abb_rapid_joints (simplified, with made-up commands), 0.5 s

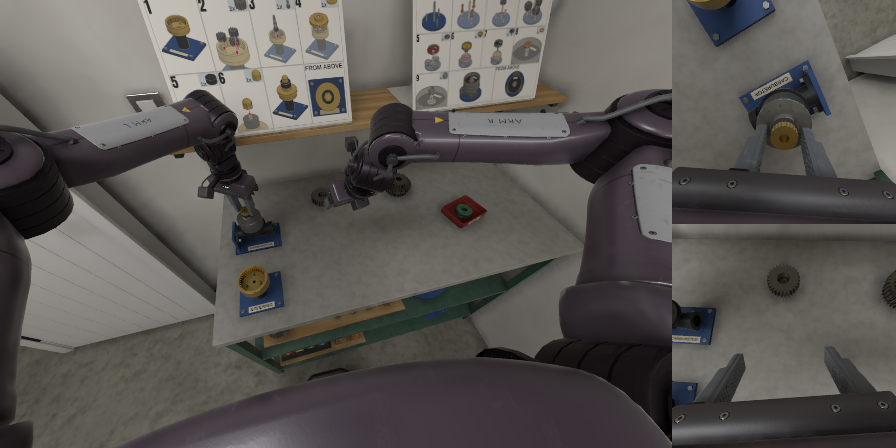R joints 106 44 -104 115 -67 -19 -31, 543 -128 1069, 52 9 -85, 18 -98 0, 88. L joints 103 14 -119 57 -75 24 103, 621 152 1012, 0 0 -100, 50 86 0, 37. Torso joints 792. Base. Head -12 51. Camera 132 -16 1497, 61 -13 -78, -21 -98 0
T_ROB_R: MoveAbsJ [105.8,44.2,-103.5,115.2,-66.9,-18.9,-31.4], v10, fine, tool0;
T_ROB_R: g_MoveTo 88.0;
T_ROB_L: MoveAbsJ [103.1,14.4,-118.6,57.2,-75.1,24.0,102.7], v10, fine, tool0;
T_ROB_L: g_MoveTo 37.3;
Set_torso [792.4];
Set_base [0.0,0.0,0.0];
Set_head [-11.9,51.0];

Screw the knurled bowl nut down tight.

T_ROB_R: MoveAbsJ [105.9,44.2,-103.5,115.3,-67.0,-18.8,-31.4], v10, fine, tool0;
T_ROB_L: MoveAbsJ [101.4,14.7,-114.9,55.8,-77.8,21.3,149.3], v30, fine, tool0;
T_ROB_L: g_MoveTo 16.2;
Set_base [0.0,0.1,0.0];
